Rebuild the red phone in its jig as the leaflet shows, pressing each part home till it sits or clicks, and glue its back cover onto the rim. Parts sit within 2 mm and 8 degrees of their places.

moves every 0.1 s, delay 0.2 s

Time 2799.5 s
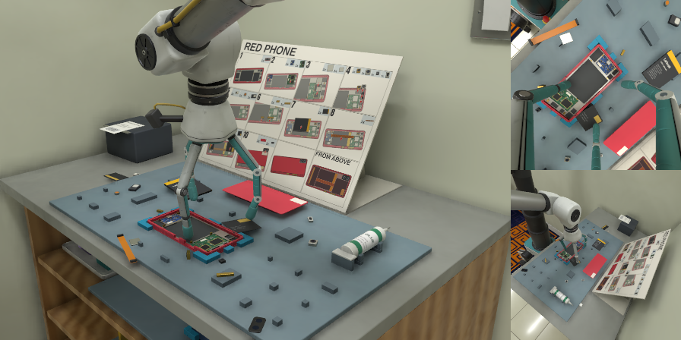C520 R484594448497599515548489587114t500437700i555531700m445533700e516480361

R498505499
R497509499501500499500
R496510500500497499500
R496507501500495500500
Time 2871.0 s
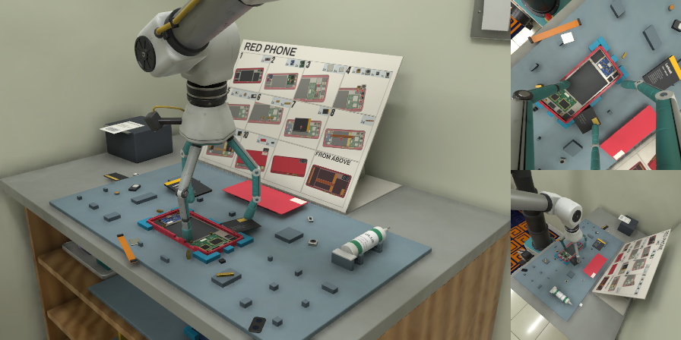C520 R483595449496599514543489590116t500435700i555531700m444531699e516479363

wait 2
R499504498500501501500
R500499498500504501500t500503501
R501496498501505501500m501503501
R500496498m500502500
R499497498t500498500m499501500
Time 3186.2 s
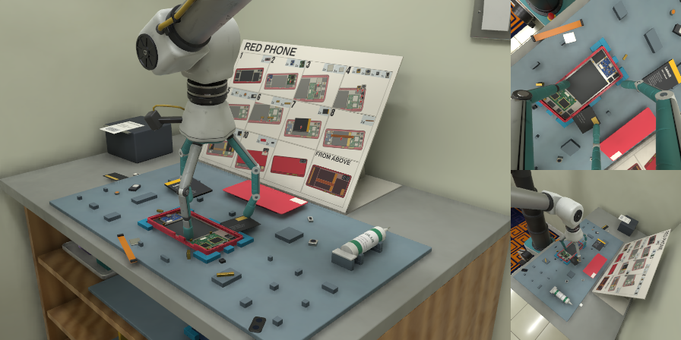C520 R483595449496599513540489591115t500435699i555531700m445533699e516476366

R500498496501505501500m501498502
R499498497501504501500m499496501
Rt500499500
Rm498498500
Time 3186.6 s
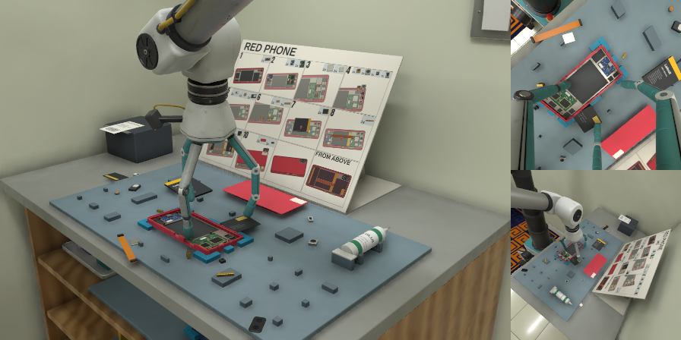C520 R483595448496599514543489590113t500437700i555531700m447534701e517476365

Rt500499499m498499499
hold
R499503499
R499507499m499500499
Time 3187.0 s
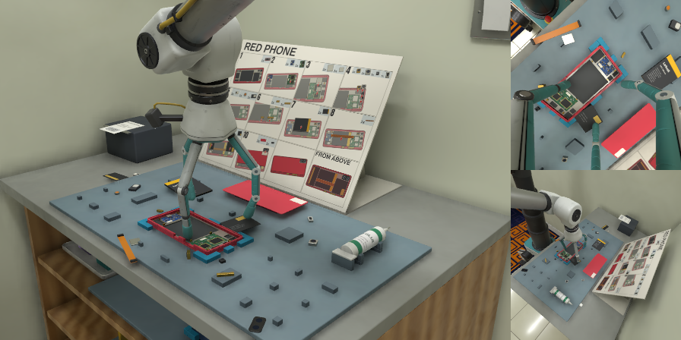C520 R483594448496599514545489589114t500436700i555531700m446531701e517476364

R498511500500499500500
R496510501500496501500m499501500
R495510501500494501500m498501501
R496510501t500500501m499502501
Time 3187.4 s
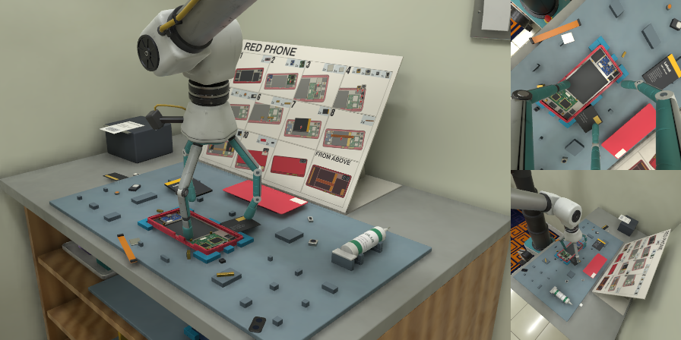C520 R484595448496599515545489589114t500436699i555531700m445531699e517476364

hold
R498510499500498502500m502504502
Rm503504502
Rm503505502
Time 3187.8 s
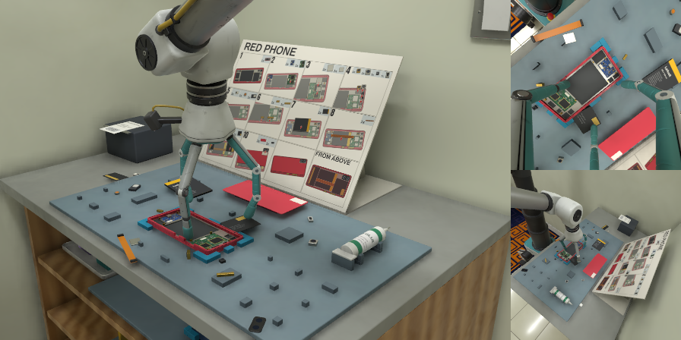C520 R483595449496599514540489591116t500436699i555531700m442530698e516476366

Rm504505502
Rm504504502
hold
Rm504503502
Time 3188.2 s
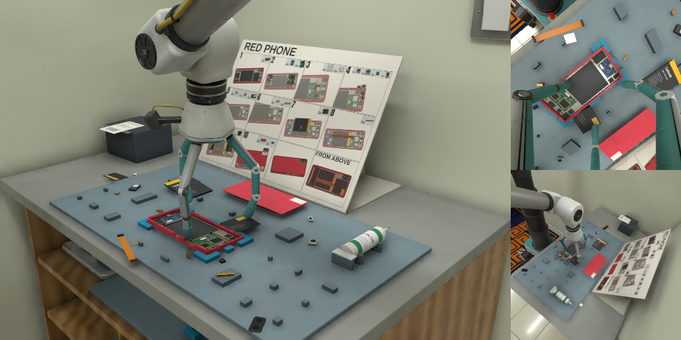C520 R483595449496599513540490591116t500436699i555531700m443532699e516476366

Rt500500501m504502502
hold
hold
Rm503501502
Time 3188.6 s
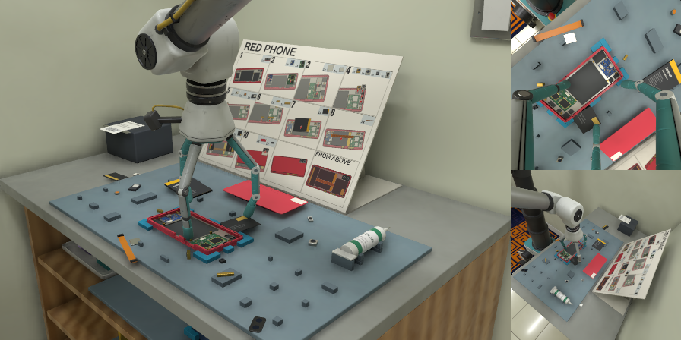C520 R483595449496599513540490591116t500436700i555531700m444533699e516476366

Rm503500501
hold
Rm502499501
Rt500501500
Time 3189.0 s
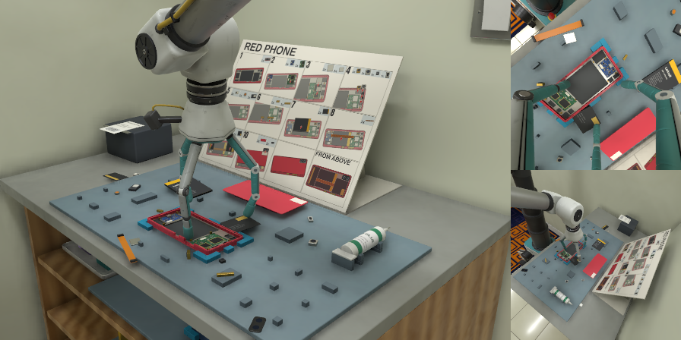C520 R483595449496599513540490591116t500436700i555531700m445534700e516476366

R498508498501501502500m502499502
R500503497502504502500m502498502
R500499496502506502500
R500498497m500497501
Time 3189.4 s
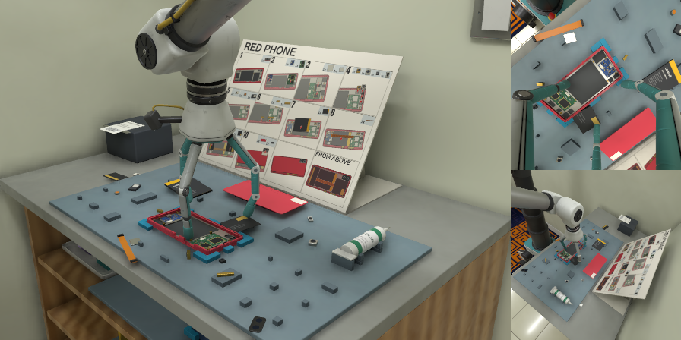C520 R483595449496599513540490591116t500435700i555531700m445534699e516476366

Rt500501500m498496500
Rm498497499
R498500499500500500500m498498499
Rt500499500m498499499
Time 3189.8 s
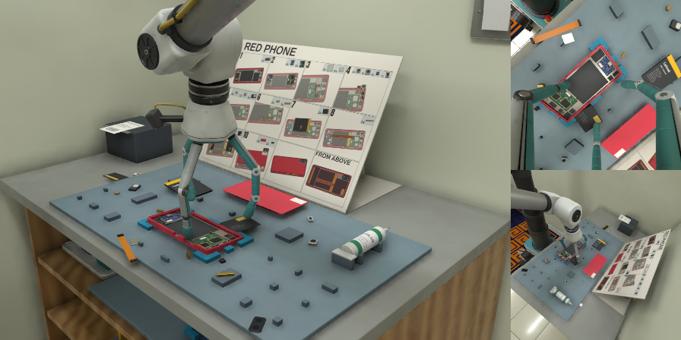C520 R484594448496599515544489589113t500436700i555531700m447532701e517476364

hold
Rm498500500
R498503500m498501500
R498507500
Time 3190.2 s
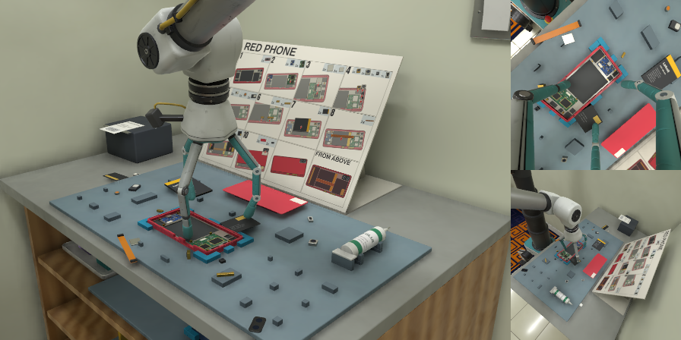C520 R483594448496599515544489589114t500436700i555531700m445531700e517476363

R498511500500499500500
R497511500500496500500m499501500e499501509
R496511500499494501500t500501500m499502500
hold
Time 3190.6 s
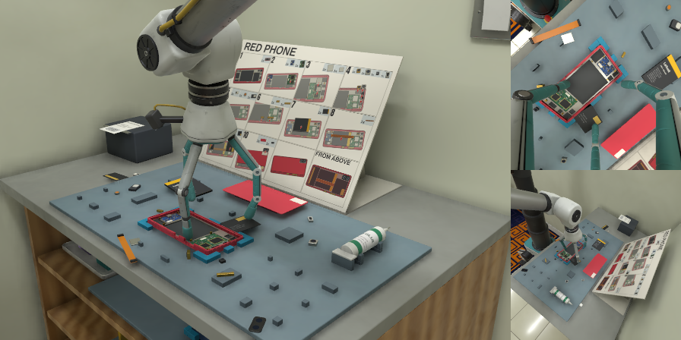C520 R483595449496599515544489589115t500435700i555531700m444531699e517477364

R498510500500497502500m502503501
Rm503503502
Rm504504502
hold
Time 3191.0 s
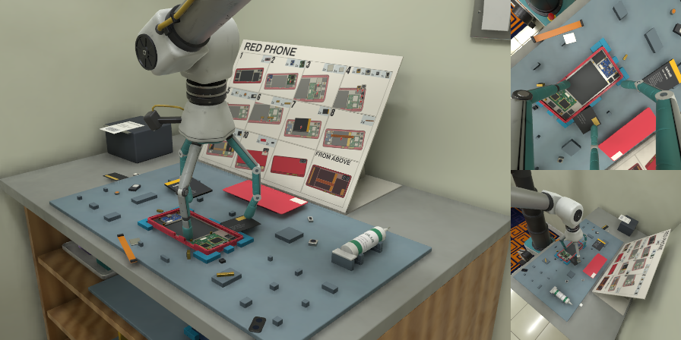C520 R483595449496599513540490591116t500436699i555531700m441530698e516476367

Rm504504502
Rm505503502
hold
Rm504502502
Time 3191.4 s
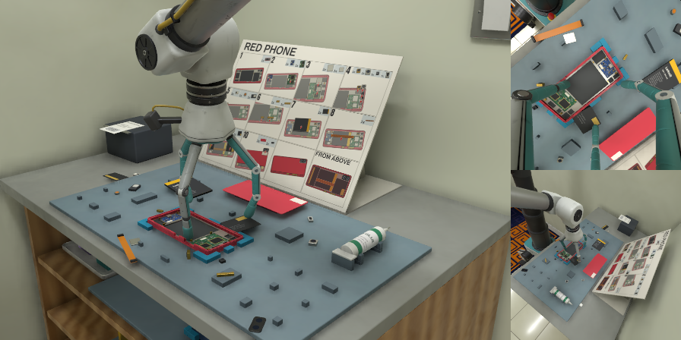C520 R483595449496599513540489591116t500436699i555531700m443532699e517476367

Rt500501501m504501502
R498510499
hold
Rm503500502
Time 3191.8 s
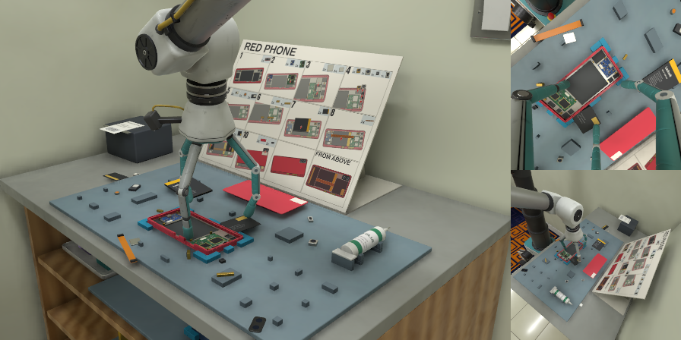C520 R483595449496599513540489591116t500435699i555531700m445534699e517476367

hold
Rm503499502
hold
Rt500502500
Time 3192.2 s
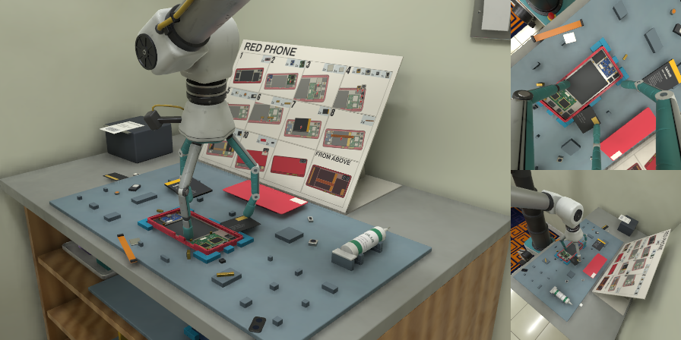C520 R483595449496599513540489591116t500435700i555531700m445534700e517476367

R499508498501501502500m502498501
R500503497501503502500
R500499496502505502500t500502501
R500498497m500497501
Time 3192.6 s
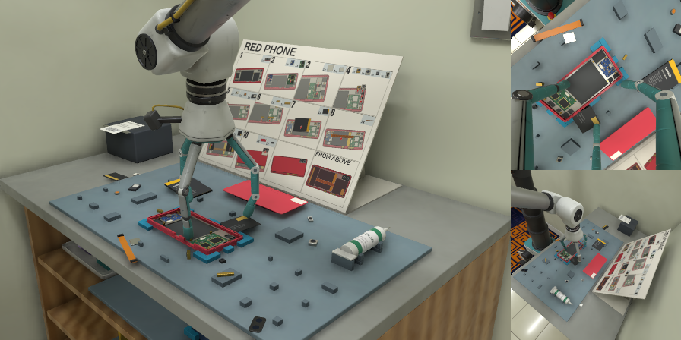C520 R483595449496599513540489591115t500436699i555531700m446534700e517476367

R499499497501503501500m499496500
Rm498497500
Rt500499499m498498499
Rm498499499
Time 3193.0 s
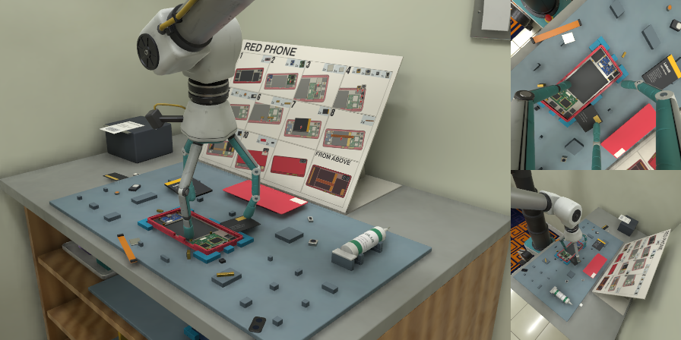C520 R484594448496599515544489589112t500438700i555531700m447532701e517476364

Rm498500499
R498503499t500499500
R498507500m498501500
R498510500500498500500
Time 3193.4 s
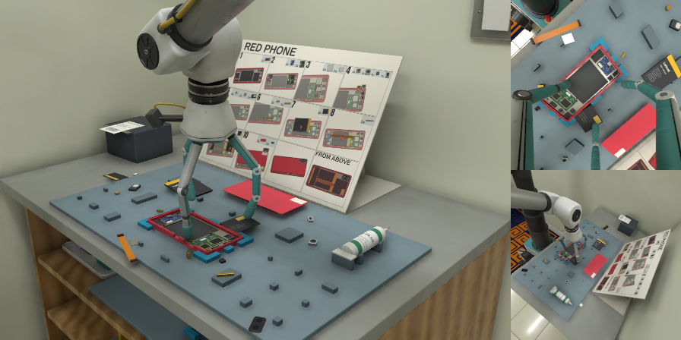C520 R483594448496599515545489589113t500437699i555531700m446531700e517476364

R496510501500495501500
R496511501500494502500m499502500
Rm500503501
hold
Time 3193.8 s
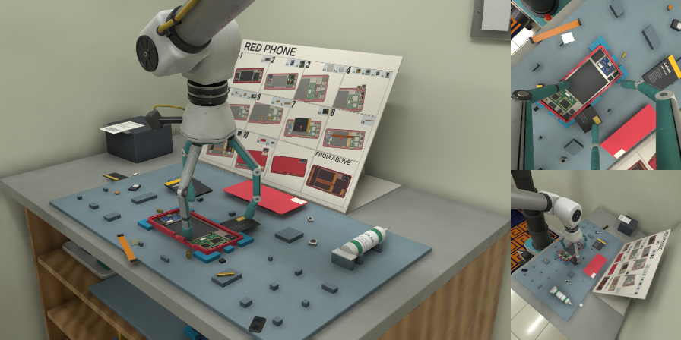C520 R483595449496599515543488590115t500435699i555531700m444530699e517476365

R498510499t500501501m503505502
hold
Rm503504502
R498510499501499502500m503504502
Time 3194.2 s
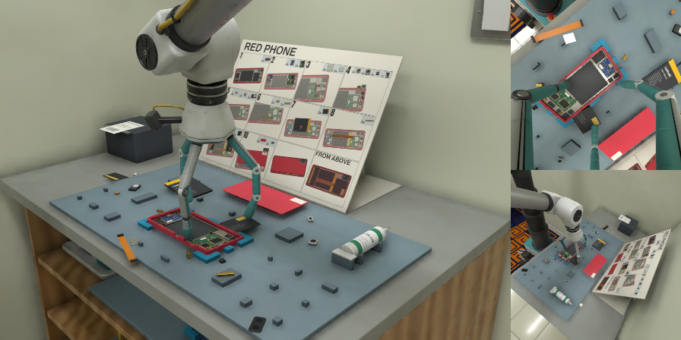C520 R483595449496599514540489591116t500435699i555531700m442530698e517476366

Rm503503502
Rm504502502
hold
Rt500501501m504502502
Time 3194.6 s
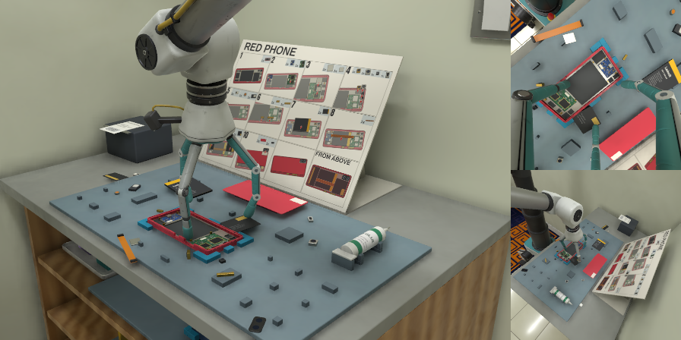C520 R483595449496599513540489591116t500436699i555531700m443533699e516476366

hold
R498510498m503501502
Rm503500502
hold
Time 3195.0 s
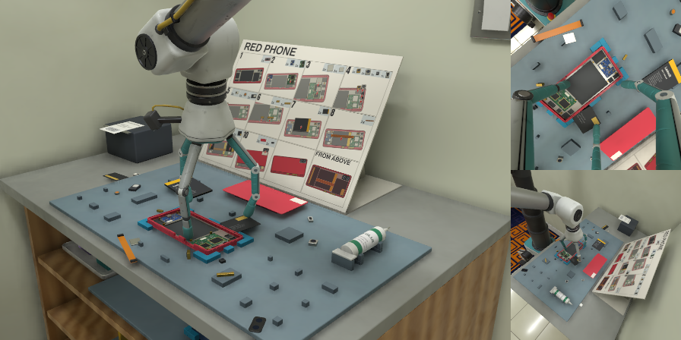C520 R483595449496599513540489591116t500435700i555531700m444534699e516476366

hold
Rm503498501
Rt500501500
R499508498501501502500
R500502497501504502500t500502500m502497501
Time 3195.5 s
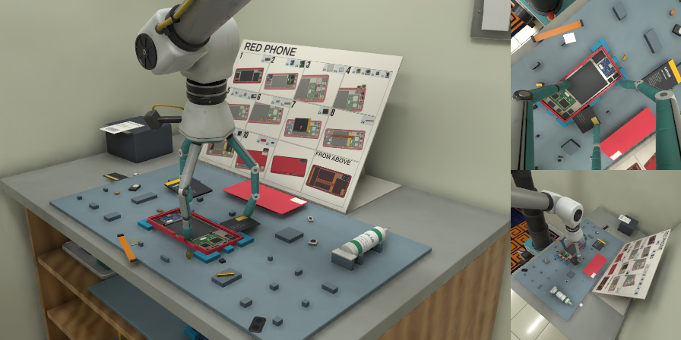C520 R483595449496599513540489591116t500436700i555531700m445534700e516476366

R500498496501505501500
R500498497501504501500
Rm499496501
Rt500499500m498498500
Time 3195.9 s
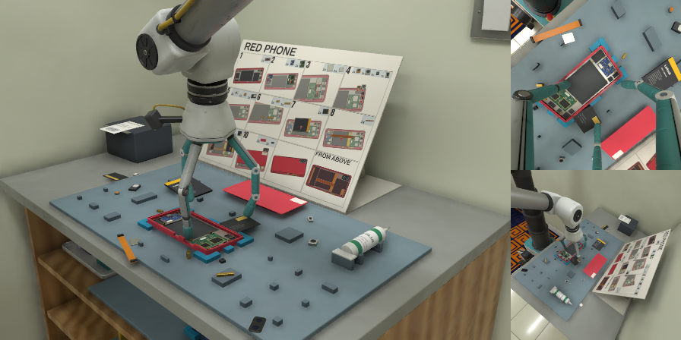C520 R483595449496599514543489590114t500437700i555531700m447534700e517476365

hold
Rm498500499
hold
R498503499m499501499
